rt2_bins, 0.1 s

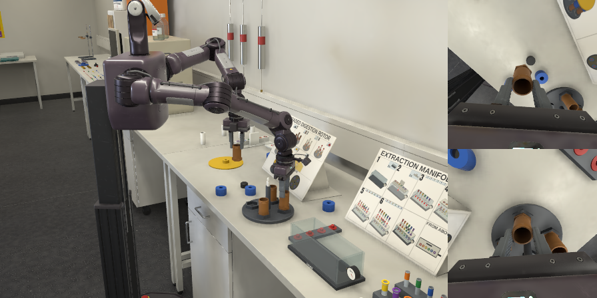R 610 -89 96, 0 0 -100, -37 -93 0, 37. L 411 178 197, 0 0 -100, 96 -27 0, 36. Base. Camera 539 -1672 810, -10 94 -32, 100 9 -2

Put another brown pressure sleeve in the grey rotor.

0 128 128 126 128 128 128 255 128 128 128 128 128 128 194 128 128 128
